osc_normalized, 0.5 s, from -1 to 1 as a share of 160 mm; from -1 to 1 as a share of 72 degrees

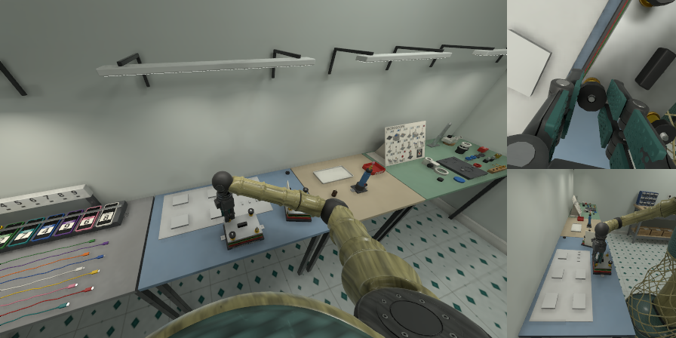R 653 -69 115, 0 0 -100, -98 -21 0, 29. Base. Camera 131 -28 830, 73 -25 -64, -32 -95 0

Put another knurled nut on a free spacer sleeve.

[0.001, -0.001, -0.007, 0.002, 0.003, -0.043, 0.30, 0.000, 0.000, 0.000]
